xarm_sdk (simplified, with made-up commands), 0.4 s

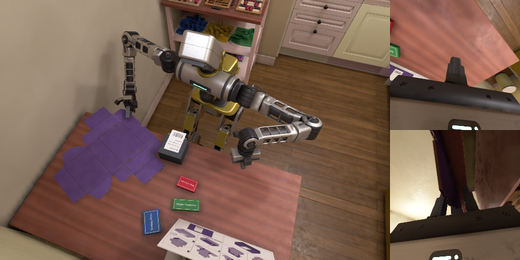R 334 -340 861, 81 58 0, 0 0 -100, 32. L 329 351 1011, 9 10 -99, -64 77 2, 0. Base. Camera 800 428 2059, -42 -29 -86, -53 85 -3
right.set_servo_cartesian([334.0, -340.3, 860.8, -90.1, -0.1, -54.2])
right.set_gripper_position(247)
left.set_servo_cartesian([328.7, 350.6, 1010.8, 178.8, 7.9, -140.5])
left.set_gripper_position(0)
base.move(0.0, 0.0, 0.0)

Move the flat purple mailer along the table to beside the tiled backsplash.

right.set_servo_cartesian([338.9, -338.1, 861.4, -90.1, -0.2, -54.3])
left.set_servo_cartesian([328.7, 350.5, 1011.3, 178.9, 7.9, -140.5])
base.move(-0.1, -0.1, 0.0)
